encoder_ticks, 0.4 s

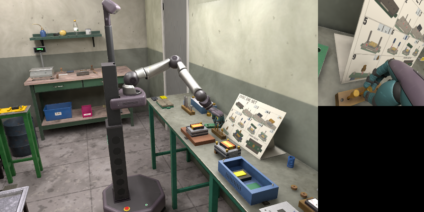R joints -2 74 -53 86 -67 -30 111, 595 -325 925, 3 -2 -100, 79 -61 4, 4, tips 15 36 124, 24 54 125, 6 57 125, -10 40 61, -21 39 55. Torso joints 813. Base. Camera -168 -1754 1625, 22 92 -33, 97 -25 -4
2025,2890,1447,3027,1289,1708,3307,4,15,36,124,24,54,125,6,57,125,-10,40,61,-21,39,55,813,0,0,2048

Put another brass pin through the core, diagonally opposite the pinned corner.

2005,2821,1410,3055,1182,1689,3384,0,16,47,120,23,49,123,5,51,122,-10,40,58,-21,40,52,814,0,0,2048
